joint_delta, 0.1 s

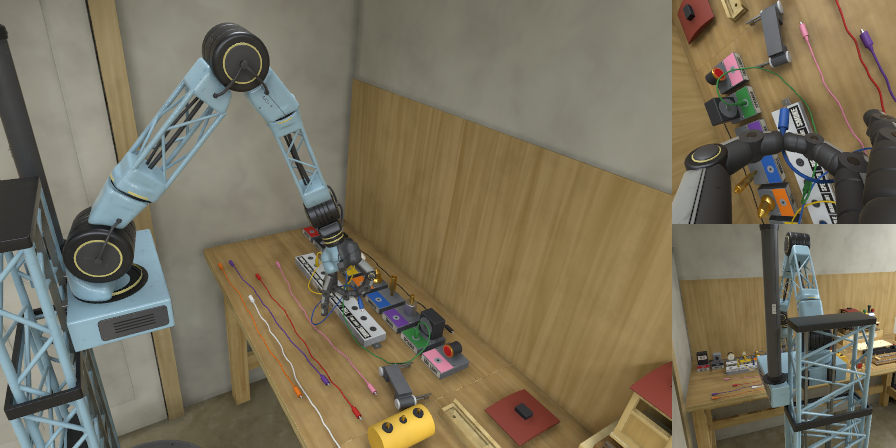R joints 8 34 9 123 -79 24 -81, 678 -97 179, 29 -32 -90, -83 38 -41, 0, tips 0 -11 158, 30 103 172, 0 7 161, -30 102 172. Torso joints 663. Base. Camera 112 -981 973, 42 77 -47, 89 -46 5

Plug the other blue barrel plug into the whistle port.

R524495518494512449559500t500519486i500499501m500469475r500499501 B500500500
